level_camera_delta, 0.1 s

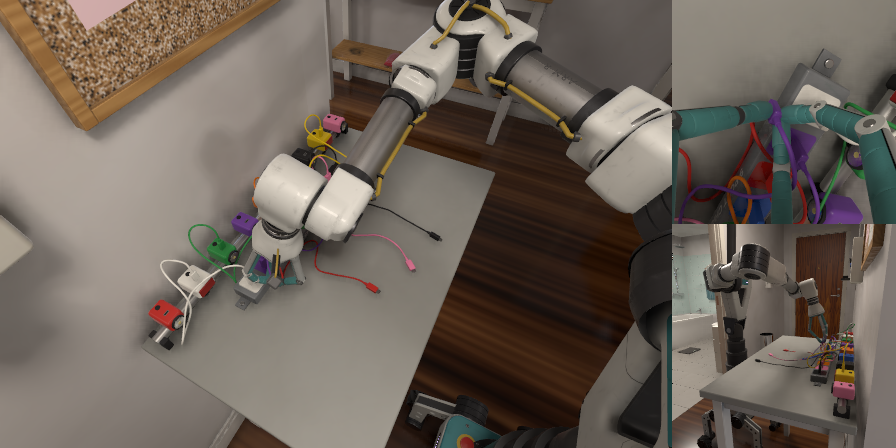R -160 632 368, -28 95 10, -83 -30 48, 4, tips 0 -17 198, 4 0 199, -4 0 199. Base. Camera 681, -3 79 62, 100 4 0

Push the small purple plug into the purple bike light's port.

R500500500500500500516t500514496i477489489m524489489 B500500500
